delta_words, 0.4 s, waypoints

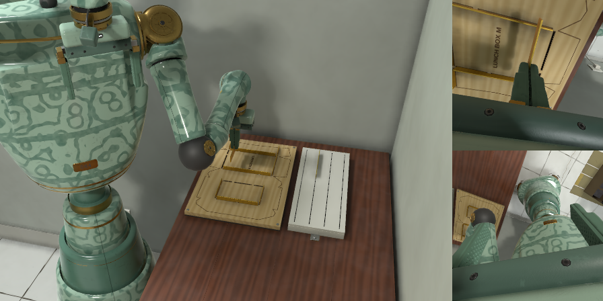R -226 447 810, 0 100 0, -93 0 -37, 110. L 26 897 1249, 1 100 -1, -97 1 23, 1. Base. Camera 961, 0 59 80, 100 0 0

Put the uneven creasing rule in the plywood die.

R right 0 tipaway 0 L left 26 down 26 away 23 tipaway 0 close 1 B500500500
